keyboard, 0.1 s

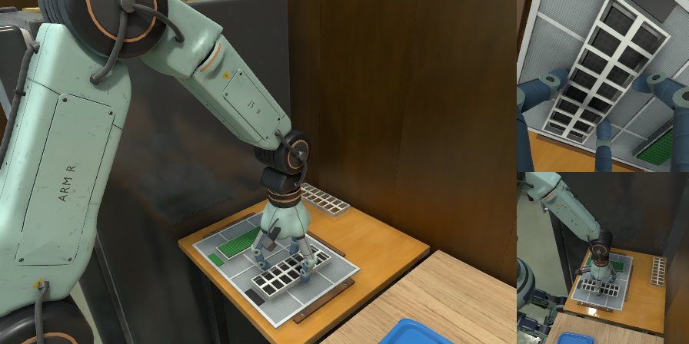R 25 510 582, 1 100 0, -61 1 79, 69, tips 0 -47 147, 34 22 146, -34 21 146. Base. Camera 1332, -3 46 89, 100 7 0

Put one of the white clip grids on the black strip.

> x1 thumb 0 -6 0 index 1 3 0 middle -1 3 0
